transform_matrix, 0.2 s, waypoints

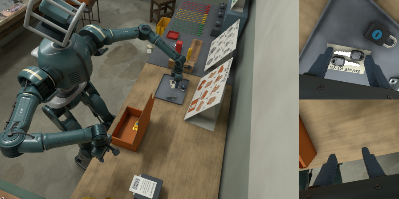R 441 -272 134, -1 1 -100, 15 -99 -1, 48. L 513 470 18, 0 1 -100, 53 -85 0, 60. Base. Camera 804 -584 1100, -27 58 -77, 88 47 5
right matrix: 0.989 0.150 -0.012 0.441 0.150 -0.989 0.009 -0.272 -0.010 -0.011 -1.000 0.134; gripper: 0.048
left matrix: 0.848 0.530 -0.001 0.513 0.530 -0.848 0.005 0.470 0.002 -0.005 -1.000 0.018; gripper: 0.060
base: 0.000 0.000 0.000

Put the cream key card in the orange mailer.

right matrix: 0.989 0.150 -0.012 0.442 0.150 -0.989 0.009 -0.272 -0.011 -0.011 -1.000 0.134
left matrix: 0.848 0.530 -0.014 0.512 0.530 -0.848 0.011 0.470 -0.006 -0.017 -1.000 0.015; gripper: 0.057
